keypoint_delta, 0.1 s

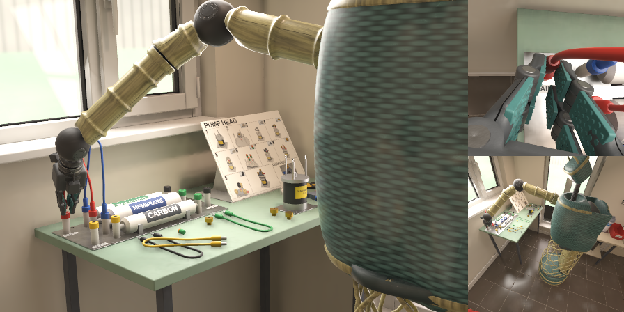R -485 441 1571, -28 83 49, 86 -1 50, 13. Base. Camera 1316, 0 19 98, 100 2 0

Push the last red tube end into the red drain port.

R499510501513503505491503492 B500500500
